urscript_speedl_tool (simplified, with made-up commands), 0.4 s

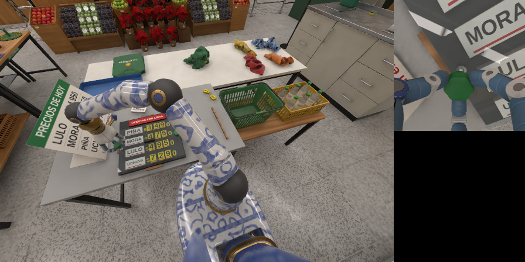R -405 594 305, -1 100 2, 74 2 -68, 25, tips 0 -21 146, 18 10 146, -17 10 146. Base. Camera 669, 0 84 55, 100 0 0

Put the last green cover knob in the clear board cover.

speedl(in_tool([0.004, 0.006, 0.028, -0.06, -0.03, 0.00]), a=5)
rq_move(238)
set_thumb([0.000, 0.000, 0.000])
set_index([0.000, 0.000, 0.000])
set_middle([0.000, 0.000, 0.000])
set_base([0.000, 0.000, 0.000])
